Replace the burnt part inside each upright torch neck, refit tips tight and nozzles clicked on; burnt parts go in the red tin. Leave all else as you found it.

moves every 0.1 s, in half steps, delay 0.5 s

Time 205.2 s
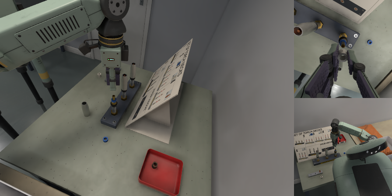C545 R480581347500600500514500401016e410550299

R502516501500498500500
R500514500
R500510500
R500508500
R500508500
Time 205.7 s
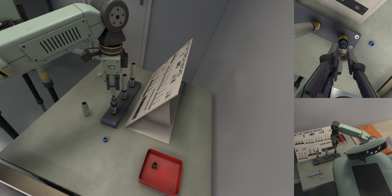C545 R480588347500600500514500401016e409554297

R500506500
R500506500
R500504500
hold
hold
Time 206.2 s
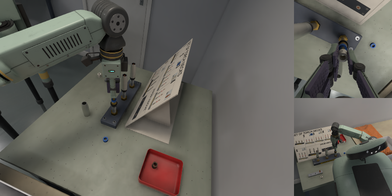C545 R480591347500600500514500401016e409555297

R500510500
R500520500
R500520500
R500514500
hold
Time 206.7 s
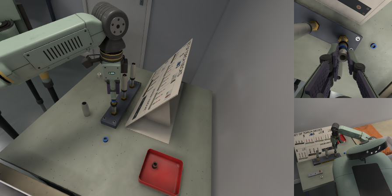C545 R480592347500600500514500401016e409555296

hold
hold
R500500500500500500512
hold
hold
